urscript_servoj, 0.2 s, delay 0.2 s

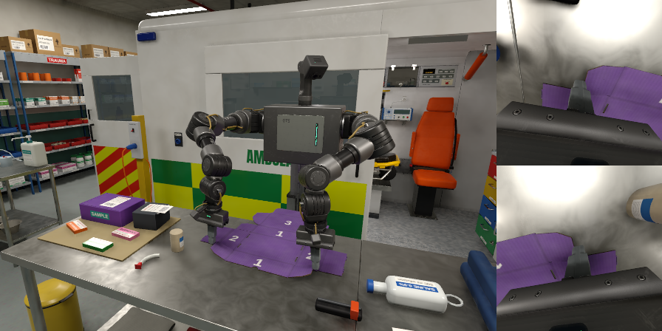R joints 95 14 -124 74 -63 12 -27, 599 -198 44, 0 -6 -100, -2 -100 6, 0. L joints 93 12 -121 71 -65 11 -31, 604 184 43, 0 6 -100, -2 -100 -6, 0. Torso joints 835. Base. Camera 1427 313 586, -88 -39 -26, -40 92 -1
servoj([1.6549, 0.2407, -2.1612, 1.2898, -1.0911, 0.2061, -0.4783]) # right
rq_move(255) # right
servoj([1.6279, 0.2090, -2.1111, 1.2368, -1.1379, 0.1878, -0.5349]) # left
rq_move(255) # left
set_torso([0.835])
set_base([0.000, 0.000, 0.0000])

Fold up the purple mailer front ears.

servoj([1.6008, 0.2412, -2.1725, 1.2538, -1.0546, 0.1815, -0.4998]) # right
servoj([1.5730, 0.2065, -2.1252, 1.1939, -1.0981, 0.1665, -0.5597]) # left
